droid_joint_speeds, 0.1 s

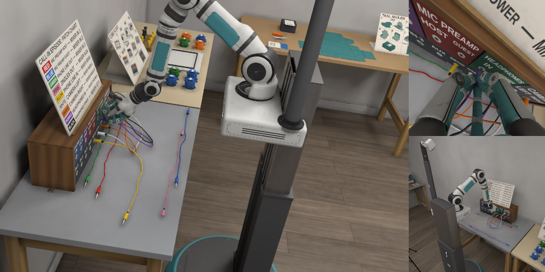R joints 14 50 120 -17 -36 112, 627 -96 149, 71 0 -71, -22 -95 -22, 8, tips 0 -12 147, 12 -4 147, 7 9 147, -7 12 148, -12 -6 148. Torso joints 908. Camera 221 1493 1169, 0 -84 -55, -99 -8 13

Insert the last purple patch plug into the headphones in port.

[-0.01, 0.00, -0.01, 0.00, 0.01, 0.01, 1.00, 0.000, 0.000, 0.000, 0.000, 0.000, 0.000, 0.000, 0.000, 0.000, 0.006, -0.014, -0.008, 0.000, 0.000, 0.000, 0.001]
